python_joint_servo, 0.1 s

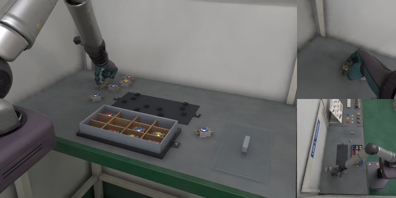R joints 4 54 13 89 15 -3 1, 682 107 30, 6 34 -94, 98 -18 0, 8, tips 16 33 124, 15 67 125, 7 44 67, -9 40 59, -21 39 54. Torso joints 691. Camera -325 -510 501, 84 33 -43, 37 -93 0
arm.servo_j([0.072, 0.942, 0.225, 1.550, 0.265, -0.048, 0.019])
arm.gripper.move(0.008)
arm.move_thumb(0.016, 0.033, 0.124)
arm.move_index(0.015, 0.067, 0.125)
arm.move_middle(0.007, 0.044, 0.067)
arm.move_ring(-0.009, 0.040, 0.059)
arm.move_little(-0.021, 0.039, 0.054)
torso.move(0.691)

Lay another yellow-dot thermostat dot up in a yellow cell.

arm.servo_j([0.067, 0.929, 0.217, 1.550, 0.269, -0.033, 0.023])
arm.gripper.move(0.000)
arm.move_thumb(0.016, 0.046, 0.120)
arm.move_index(0.017, 0.055, 0.122)
arm.move_middle(0.007, 0.044, 0.064)
arm.move_ring(-0.009, 0.041, 0.057)
arm.move_little(-0.021, 0.040, 0.052)
